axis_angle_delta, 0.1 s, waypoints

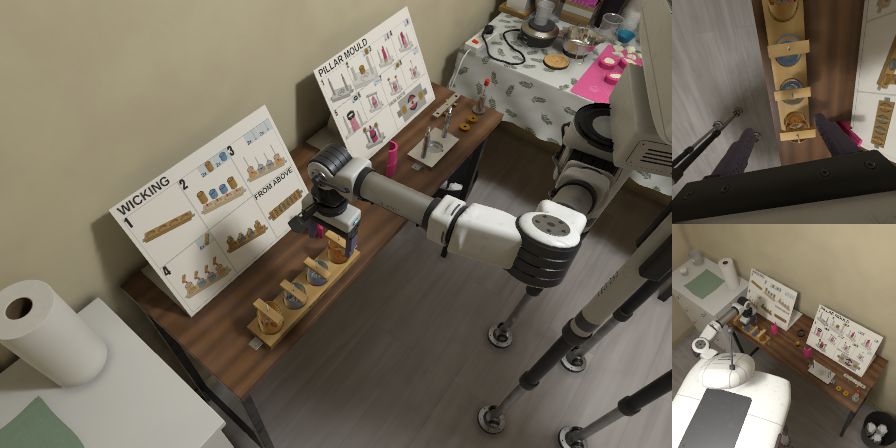R 708 235 153, 1 0 -100, 96 -28 0, 83. Base. Camera 528 782 961, 18 -58 -79, -96 -30 0

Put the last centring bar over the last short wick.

position: -2.0 -0.9 1.6; rotation: -0.37 0.92 0.14 0.4
base: 0.0 0.0 0.0
